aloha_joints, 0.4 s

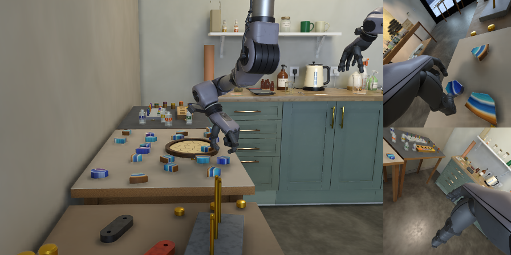R joints -32 43 136 16 -63 34, 344 -357 303, 0 0 -100, 100 0 0, 96, tips 15 -12 123, 26 105 124, 5 106 125, -16 106 122, -40 102 103. L joints -10 3 85 22 -107 -150, 198 266 37, 0 0 -100, 86 51 0, 28, tips 15 -17 109, 24 -76 109, 5 -44 74, -11 -40 66, -27 -38 59. Torso joints 742. Base. Camera -933 742 375, 93 -30 -20, -30 -95 0
[-0.175, 0.059, 1.481, 0.382, -1.867, -2.610, 0.29, 0.015, -0.017, 0.109, 0.024, -0.076, 0.109, 0.005, -0.044, 0.074, -0.011, -0.040, 0.066, -0.027, -0.038, 0.059, -0.555, 0.757, 2.377, 0.284, -1.098, 0.590, 1.00, 0.015, -0.012, 0.123, 0.026, 0.105, 0.124, 0.005, 0.106, 0.125, -0.016, 0.106, 0.122, -0.040, 0.102, 0.103, 0.742, 0.000, 0.000, 0.000]

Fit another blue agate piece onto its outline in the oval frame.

[-0.161, 0.055, 1.432, 0.370, -1.837, -2.632, 0.29, 0.015, -0.017, 0.109, 0.023, -0.077, 0.109, 0.005, -0.044, 0.074, -0.012, -0.040, 0.066, -0.027, -0.038, 0.059, -0.555, 0.757, 2.377, 0.284, -1.098, 0.590, 1.00, 0.015, -0.012, 0.123, 0.026, 0.105, 0.124, 0.005, 0.106, 0.125, -0.016, 0.106, 0.122, -0.040, 0.102, 0.103, 0.742, 0.000, 0.000, 0.000]
